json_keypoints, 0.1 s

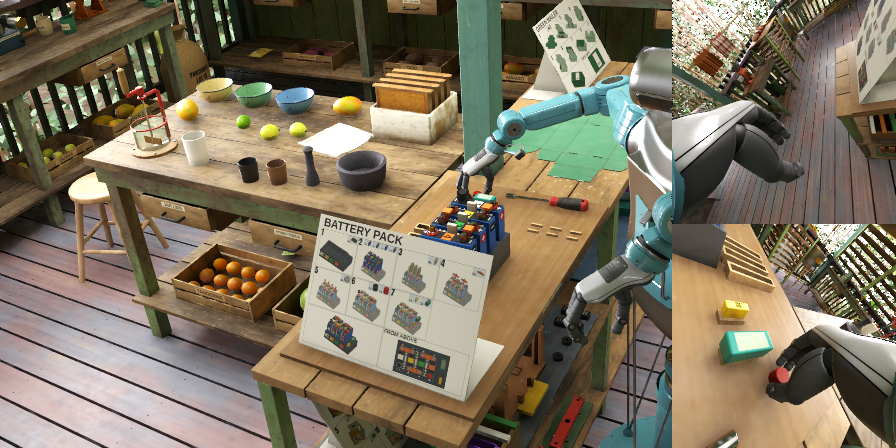R 377 -567 890, 0 0 -100, 100 -5 0, 31, tips 15 24 124, 21 69 126, 4 70 125. L 449 431 1195, 0 0 -100, -100 -1 0, 43, tips 15 -18 125, 21 -76 126, 5 -76 126. Base. Camera 882 1382 2036, -4 -86 -51, -98 12 -12
{"right": {"points": [376.6, -566.5, 1009.9, 351.4, -565.9, 889.9, 402.1, -568.3, 889.9], "thumb": [15.3, 23.8, 124.2], "index": [20.9, 68.6, 125.6], "middle": [4.3, 70.4, 125.2]}, "left": {"points": [448.6, 431.0, 1315.3, 417.7, 431.1, 1195.2, 480.5, 431.5, 1195.4], "thumb": [15.4, -17.7, 124.7], "index": [21.1, -75.5, 125.7], "middle": [4.8, -75.6, 125.9]}, "base": [0.0, 0.0, 0.000]}

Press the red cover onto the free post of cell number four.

{"right": {"points": [376.6, -566.6, 1009.9, 355.6, -566.1, 889.9, 397.9, -568.1, 890.0], "thumb": [15.3, 26.3, 124.2], "index": [20.9, 62.5, 125.6], "middle": [4.3, 65.3, 125.2]}, "left": {"thumb": [15.3, -17.9, 124.8], "index": [21.0, -75.6, 125.6]}, "base": [0.0, -0.1, 0.000]}
